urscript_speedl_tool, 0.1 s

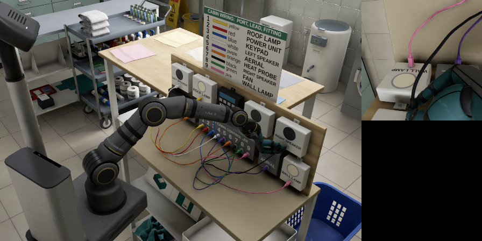R 369 846 1060, 98 13 -14, -11 99 13, 1, tips 13 30 105, 14 50 107, 5 37 55. Base. Camera 1054, 0 56 83, 100 1 0

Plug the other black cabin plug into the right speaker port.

speedl(in_tool([0.000, 0.000, 0.000, 0.00, 0.00, 0.00]), a=5)
rq_move(255)
set_thumb([-0.006, 0.010, -0.004])
set_index([0.000, -0.010, -0.010])
set_middle([0.000, 0.000, 0.000])
set_base([0.000, 0.000, 0.00])
